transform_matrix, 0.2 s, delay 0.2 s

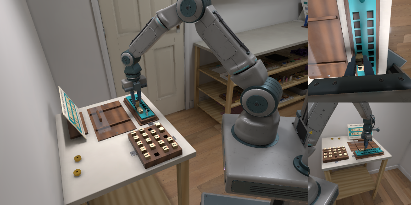R 573 -168 78, 1 1 -100, -80 -60 -1, 18. Base. Camera 243 714 615, 23 -83 -51, -97 -22 -8
matrix: 0.598 -0.802 0.005 0.573 -0.802 -0.598 0.006 -0.168 -0.001 -0.008 -1.000 0.078; gripper: 0.018
base: 0.000 0.000 0.000

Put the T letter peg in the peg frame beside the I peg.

matrix: 0.598 -0.802 0.005 0.572 -0.802 -0.598 0.005 -0.169 -0.001 -0.008 -1.000 0.050; gripper: 0.000
